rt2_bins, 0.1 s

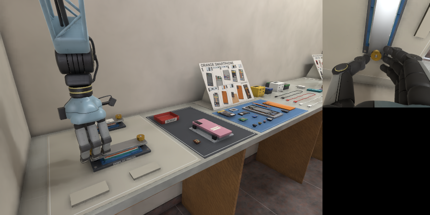R 770 156 57, 0 0 -100, -100 5 0, 35, tips 0 -30 175, 30 27 177, 0 28 178, -30 23 177. Base. Camera 278 323 358, 68 -66 -33, -70 -71 -1

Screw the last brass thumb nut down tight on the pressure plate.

0 128 128 128 128 128 128 202 128 129 128 128 127 128 128 128 128 128 129 128 128 128 128
